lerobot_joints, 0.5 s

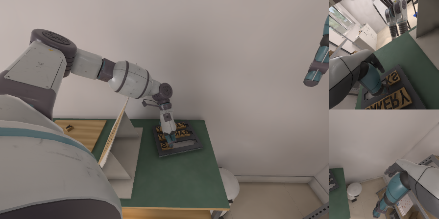R joints 118 20 -63 111 70 -113 81, 598 76 1373, 0 0 -100, 100 0 0, 119, tips 21 -14 152, 30 130 154, 6 130 155. L joints -52 107 40 97 136 -63 -121, 526 449 889, 11 -7 -99, 45 89 -2, 28, tips 21 -25 153, 22 -92 154, 8 -54 92. Torso joints 508. Base. Camera 155 65 1493, 53 60 -60, 75 -66 0
{"right_j1.pos": 118.2, "right_j2.pos": 20.0, "right_j3.pos": -63.5, "right_j4.pos": 111.2, "right_j5.pos": 69.6, "right_j6.pos": -113.3, "right_j7.pos": 80.7, "right_grip.pos": 100, "right_thumb_x.pos": 21.3, "right_thumb_y.pos": -13.6, "right_thumb_z.pos": 151.9, "right_index_x.pos": 29.9, "right_index_y.pos": 129.6, "right_index_z.pos": 153.6, "right_middle_x.pos": 5.7, "right_middle_y.pos": 130.3, "right_middle_z.pos": 154.5, "left_j1.pos": -51.9, "left_j2.pos": 107.3, "left_j3.pos": 39.7, "left_j4.pos": 97.2, "left_j5.pos": 136.4, "left_j6.pos": -62.8, "left_j7.pos": -120.7, "left_grip.pos": 23, "left_thumb_x.pos": 21.4, "left_thumb_y.pos": -24.9, "left_thumb_z.pos": 152.8, "left_index_x.pos": 21.9, "left_index_y.pos": -92.0, "left_index_z.pos": 154.5, "left_middle_x.pos": 8.5, "left_middle_y.pos": -53.9, "left_middle_z.pos": 91.6, "t1.pos": 508.4, "forward.pos": 0.0, "left.pos": 0.0, "turn_left.pos": 0.0}

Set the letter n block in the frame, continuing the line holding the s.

{"right_j1.pos": 118.1, "right_j2.pos": 20.0, "right_j3.pos": -63.5, "right_j4.pos": 111.1, "right_j5.pos": 69.6, "right_j6.pos": -113.2, "right_j7.pos": 80.6, "right_grip.pos": 100, "right_thumb_x.pos": 21.2, "right_thumb_y.pos": -13.5, "right_thumb_z.pos": 151.9, "right_index_x.pos": 30.0, "right_index_y.pos": 129.5, "right_index_z.pos": 153.6, "right_middle_x.pos": 5.7, "right_middle_y.pos": 130.2, "right_middle_z.pos": 154.5, "left_j1.pos": -35.4, "left_j2.pos": 96.3, "left_j3.pos": 41.0, "left_j4.pos": 101.7, "left_j5.pos": 138.1, "left_j6.pos": -81.3, "left_j7.pos": -102.8, "left_grip.pos": 23, "left_thumb_x.pos": 21.5, "left_thumb_y.pos": -24.7, "left_thumb_z.pos": 152.9, "left_index_x.pos": 21.9, "left_index_y.pos": -92.1, "left_index_z.pos": 154.4, "left_middle_x.pos": 8.5, "left_middle_y.pos": -54.1, "left_middle_z.pos": 92.5, "t1.pos": 508.4, "forward.pos": 0.0, "left.pos": 0.1, "turn_left.pos": 0.0}
